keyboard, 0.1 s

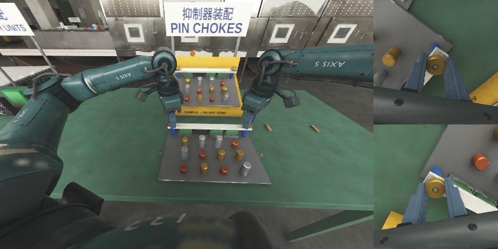R 228 292 354, 0 100 1, -74 0 -67, 25. L -57 294 363, 1 100 0, -36 0 93, 25. Base. Head 23 40. Camera 1217, 0 64 77, 100 0 0

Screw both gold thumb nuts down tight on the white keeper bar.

R> z11 L> z11
